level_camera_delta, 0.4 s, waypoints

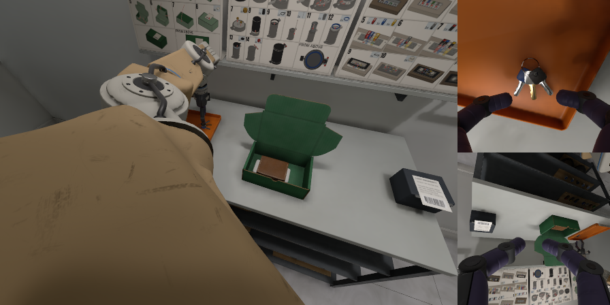R 475 300 -140, -17 70 69, -98 -13 -12, 20, tips 0 -18 146, 0 18 147. L -120 558 681, -1 100 0, -6 0 100, 48, tips 0 33 132, 0 -31 131. Base. Head 66 50. Camera 1387, 0 77 64, 100 0 0

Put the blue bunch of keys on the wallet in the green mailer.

R500500500500500500501t500500500i500500500 L500518498501497500501t500499498i500499500 B500500500
